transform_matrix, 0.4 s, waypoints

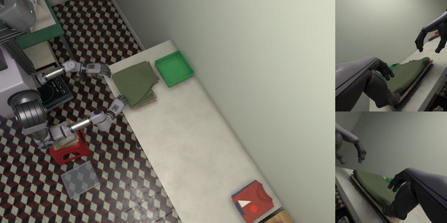R 439 -108 102, 47 35 -81, 72 38 58, 44, tips 15 18 124, 23 76 125, 5 77 125, -13 77 121, -34 77 110. L 430 104 103, 49 -33 -81, -74 35 -58, 43, tips 15 -18 124, 23 -76 125, 5 -76 125, -13 -76 122, -34 -77 110. Base. Camera 292 -809 1641, 23 30 -93, 87 -49 6
right matrix: -0.517 0.717 0.467 0.439 0.853 0.385 0.353 -0.108 0.074 0.581 -0.811 0.102; gripper: 0.044; thumb: 0.015 0.018 0.124; index: 0.023 0.076 0.125; middle: 0.005 0.077 0.125; ring: -0.013 0.077 0.121; little: -0.034 0.077 0.110
left matrix: -0.473 -0.736 0.485 0.430 -0.878 0.349 -0.327 0.104 0.071 -0.581 -0.811 0.103; gripper: 0.043; thumb: 0.015 -0.018 0.124; index: 0.023 -0.076 0.125; middle: 0.005 -0.076 0.125; ring: -0.013 -0.076 0.122; little: -0.034 -0.077 0.110
base: 0.000 0.000 0.000

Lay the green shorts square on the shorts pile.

right matrix: -0.474 0.796 0.376 0.450 0.874 0.375 0.308 -0.154 0.104 0.474 -0.874 0.137; gripper: 0.077; thumb: 0.015 0.000 0.124; index: 0.025 0.094 0.125; middle: 0.005 0.094 0.125; ring: -0.015 0.094 0.122; little: -0.037 0.090 0.108
left matrix: -0.469 -0.799 0.376 0.449 -0.877 0.372 -0.304 0.150 0.103 -0.472 -0.875 0.137; gripper: 0.076; thumb: 0.015 0.000 0.124; index: 0.025 -0.093 0.125; middle: 0.005 -0.094 0.125; ring: -0.015 -0.094 0.122; little: -0.038 -0.092 0.108
